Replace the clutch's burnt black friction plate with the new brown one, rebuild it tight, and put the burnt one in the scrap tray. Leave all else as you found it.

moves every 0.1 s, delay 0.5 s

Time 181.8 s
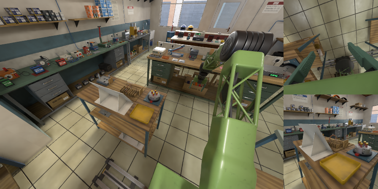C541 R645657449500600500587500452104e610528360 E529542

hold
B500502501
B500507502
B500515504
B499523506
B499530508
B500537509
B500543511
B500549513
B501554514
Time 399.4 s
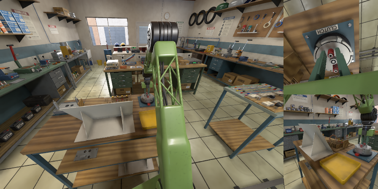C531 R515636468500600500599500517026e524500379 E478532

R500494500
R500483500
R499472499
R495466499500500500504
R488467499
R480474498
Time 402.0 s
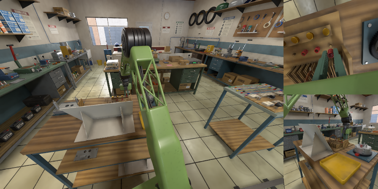C532 R461642463500600500599500517017e494506379 E478532

R500505499
R500509499
R500511500
R500509500
R500508500
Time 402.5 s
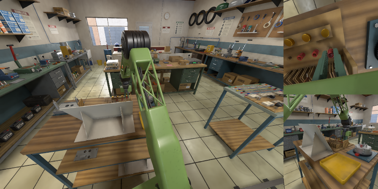C532 R461645463500600500599500517017e493508381 E478532

R500507500
hold
hold
R500501500500500500510
hold
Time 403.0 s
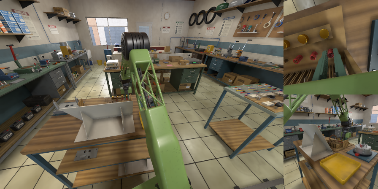C531 R461650463500600500599500517017e493510383 E478532

hold
hold
R500498500
R500489500
R500478500
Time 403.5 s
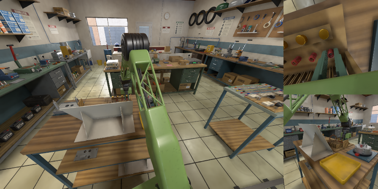C532 R461651463500600500599500517027e492510383 E478532

R501464500
R501455500
R504449499
R506451499
R510461498
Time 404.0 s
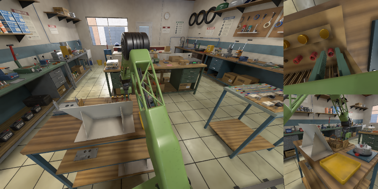C531 R461644463500600500599500517027e493508381 E478532

R514472497
R524486497
R535495495
R544500493
R549500492
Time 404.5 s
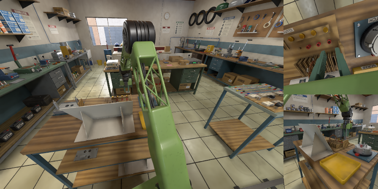C531 R463622462500600500599500517027e499498370 E478532

R552499491
R552500491
R551501492
R548502492
R542507493
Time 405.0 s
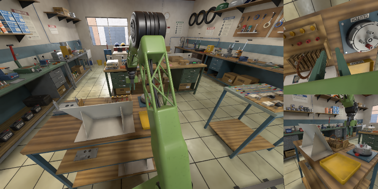C531 R483618459500600500599500517027e510492365 E478532

R535513494
R525519496
R516523498
R508521499
R503515500
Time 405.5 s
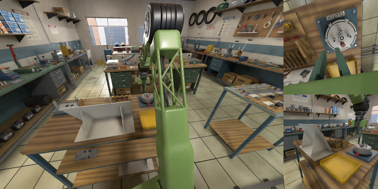C531 R509619455500600500599500517027e523489362 E478532

R500507500
hold
hold
R500507500
R499513500
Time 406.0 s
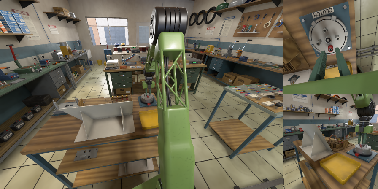C532 R517629454500600500599500517027e526491366 E478532

R499514500500501500500
R500510499
hold
hold
hold
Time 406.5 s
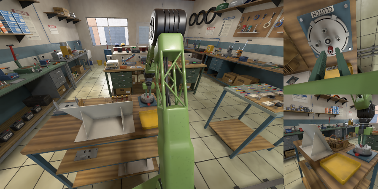C532 R517633454500600500599500517027e526492368 E478532

hold
R500501501500500500483
hold
R500500500
hold
